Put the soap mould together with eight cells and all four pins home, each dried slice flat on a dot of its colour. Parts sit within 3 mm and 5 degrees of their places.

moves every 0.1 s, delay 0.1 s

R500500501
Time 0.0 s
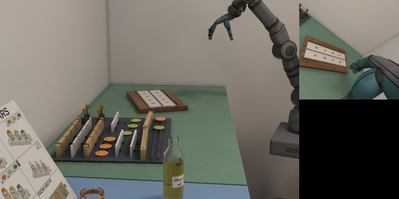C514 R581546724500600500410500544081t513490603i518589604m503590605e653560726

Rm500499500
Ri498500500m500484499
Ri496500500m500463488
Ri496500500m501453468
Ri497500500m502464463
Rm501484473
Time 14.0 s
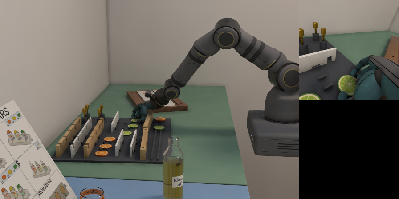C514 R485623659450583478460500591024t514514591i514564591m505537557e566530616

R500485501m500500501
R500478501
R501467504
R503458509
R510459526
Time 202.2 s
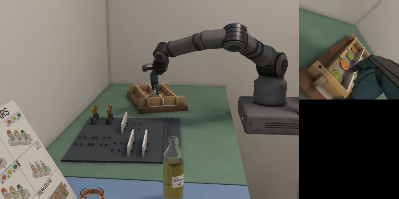C514 R505600700504600503478498597042t513502602i512577603m505536563e578536635

R484491471499480500500t500510489i500491488
R486495476499476501500t501511494i501490493
R486497477499474501500t501510498i501490497
R486497476499473501500t501511499i501491499
R485498473499473500500t501509500i501489500
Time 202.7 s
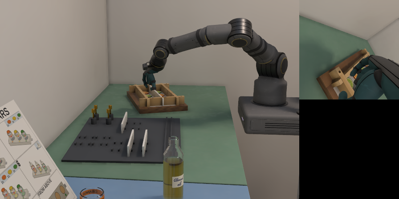C514 R499597689503600503450499586019t514518591i514562592m505536563e582530635

R483498470499473500500i501495500
R481499468499474500500i501495500
R479499465499474501500t500497499
R479499464498474501500i501494498m500500499
R479499463498473501500t500499500i500499500m501500500
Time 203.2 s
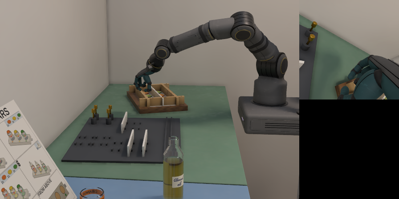C514 R492597676502600502423500563011t514522590i515554592m505536562e584525639

R480500465498473501500t500503500m501500500
R481501467499473501500t500502500i499501500m500500501
R482501469499474501500t500503498i500497498m499500499
R483501471499474501500t500502500i500501500m499500500
R484502472498474500500
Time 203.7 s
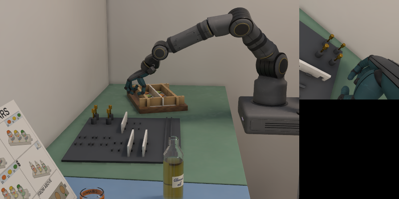C514 R484597663500600502405500532007t514525590i515552591m505536562e582523645

R484504473498475500500
R483508472498478500500
R482519470499485501500
R483529471
R488534479
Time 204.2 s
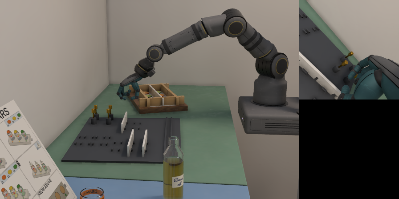C514 R478602652500600500400500506008t514525590i515554592m505536562e577526650

R494530489
R498520497
hold
hold
hold
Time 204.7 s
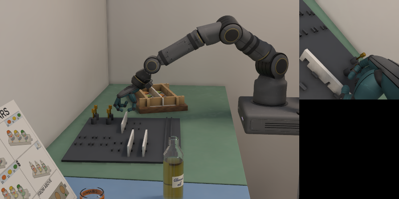C514 R476610649500600500400500506008t514525590i515554592m505536562e574530649

hold
R499505500
R498511499e496508496
R497515499e494511496
R498516499
R499514500
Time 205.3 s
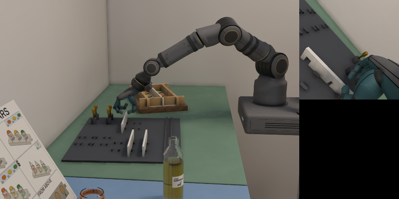C514 R476613648500600500400500506008t514525590i515554592m505536562e573533648

R500513501
R500509501
hold
hold
Rt500502500i500497500
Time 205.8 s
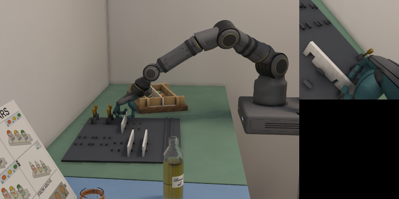C514 R475618648500600500400500506008t514525590i515554592m505536562e572534648

Rt500504500i500495500
hold
Ri500495500
Ri500495500
Rt500502500i501495500
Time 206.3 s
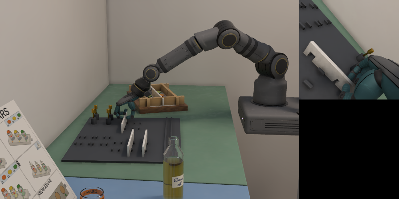C514 R475618648500600500400500506001t514529591i515549592m505536562e572534648

Rt500503500i501495500
Rt500504500i501495499
Rt500501499i500498499
Rt501503497i501496497m500500498
Rm500500497
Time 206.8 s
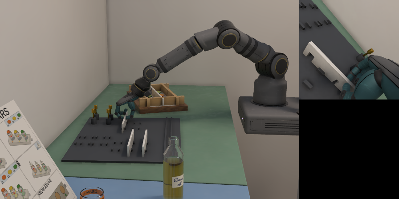C514 R475618648500600500400500506000t514530591i516546593m505536562e572534648

Rt501505498i501495497
Rm500500497
hold
Rm501500497
hold
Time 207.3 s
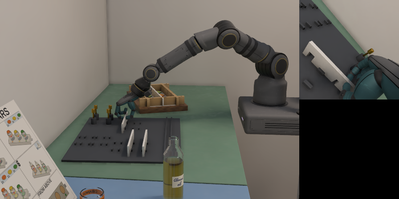C514 R475618648500600500400500506000t515531590i516545592m505536557e571534648

hold
R500493501m500500498
R500486501
R500472501
R501460501m500501499
R501445502
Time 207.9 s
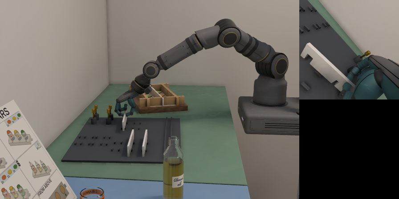C514 R475611648500600500400500506000t515531590i516545592m506537555e573532648

R502437506
R506444522500503500500
R511458539500507499500
R515474551500514499500
R517485555500520499500
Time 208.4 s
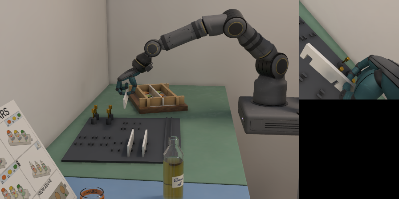C514 R478592657500600500401500512000t515531590i516545592m506537554e579523651

R518492559500524500500
R520496563500526500500
R521497569500526500500e504496500
R522498573500526500500
R522499575500526500500
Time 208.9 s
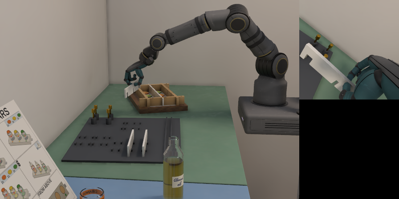C514 R485590682500600500410500543000t515531590i516545592m506537554e582520652

R523500575500526500500
R523500576500526499500
R523500576500526499500
R523499576500526500500
R523500575500526500500
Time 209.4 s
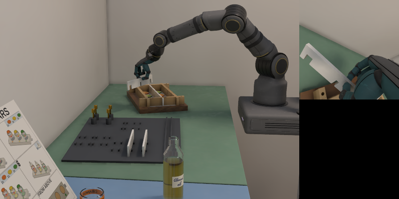C514 R494590711500600499430501572000t515531590i516545592m506537554e579521656

R522500573500526500500
R521500569500526500500
R518501561500526500500
R517502554500526500500e479524514
R515505549500525500500e480525515
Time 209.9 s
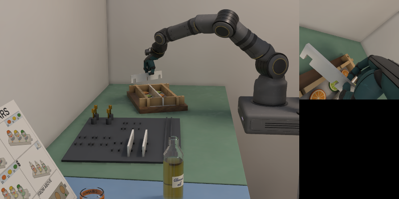C514 R502590736499600499459501591000t515531590i516545592m506537554e572527663

R515508548500522500500
R515516549500515500500
R515524549
R512529537
R507528523
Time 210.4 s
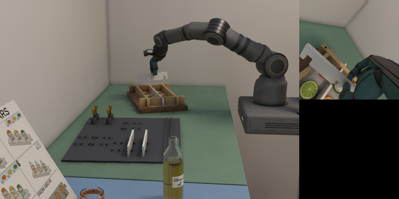C514 R507597755500600498478502598000t515531590i516545592m506537554e566535672

R503520509
R501511503
hold
hold
hold
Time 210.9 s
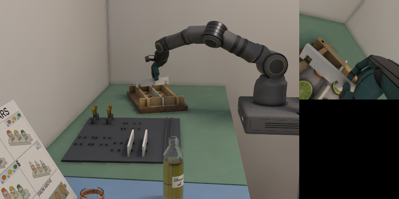C514 R508602757499600499478501598000t515531590i516545592m506537554e565537674

hold
R500500500501501501500
R500501500502502502500
R501502500503504503500
R501503500504504503500
R501503500504504503500
R500503500503503503500
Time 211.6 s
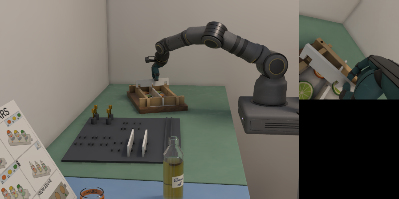C514 R508603757496600502482498598000t515531590i516545592m506537554e565538671

R501505500
R500507500
R500509500
R500509500
hold
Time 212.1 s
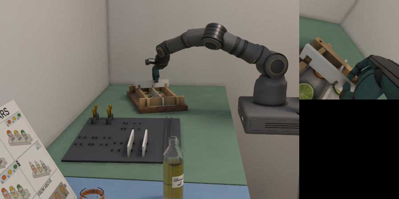C514 R508605757494600504484495599000t515531590i516545592m506537554e564539670

hold
R500501500
hold
hold
hold
R501503500505501501500
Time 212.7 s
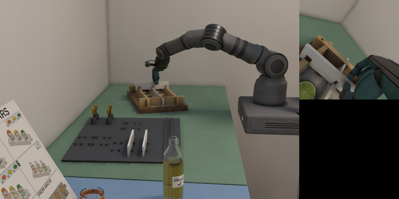C514 R508607757494600504484495599000t515531590i516545592m506537554e564540670

R501505500510501502500
R501507500511501502500
R500507500508500502500
R500505500
R501504499
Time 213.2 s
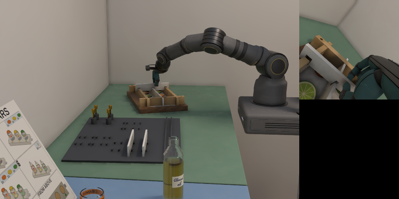C514 R508609757492599514485485598000t515531590i516545592m506537554e563543665

hold
R501501498498500500500
R500503500495500499500
R500505502492500498500
R499508502491500498500
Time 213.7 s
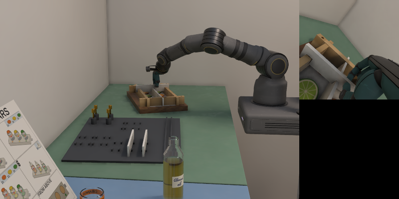C514 R508610757493599511485488598000t515531590i516545592m506537554e563542667

R500510502
R500510501496500499500
R500509501
hold
hold
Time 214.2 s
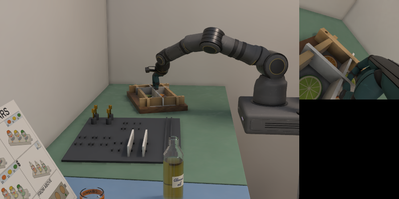C514 R508614757494600505484494599000t515531590i516545592m506537554e563543671

hold
Rt501503499i500496498
Rt500501500i500499500
Rt500499500i500501500
Rt500498500
Rt500498500i500502500
Rt500497500i500503500
Rt500495500i500507500m500500501
Rt500497500i499505500m500499504
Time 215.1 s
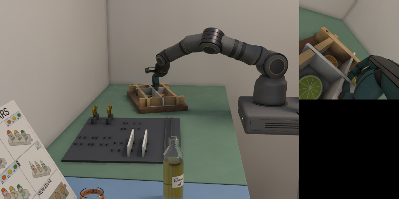C514 R508614757494600505485494599003t515528590i516548592m506537554e562543671

Rt500499500m500499506
Rm500499506
hold
Rm500500503
hold
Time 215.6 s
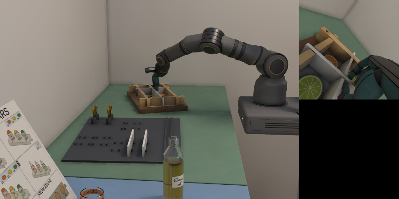C514 R508614757494600505485494599006t515526590i515553592m506536562e562543671

hold
R500488501
R500476498
R499463486
R498460470500499500500t500499500i500501499
R497467456500495500500
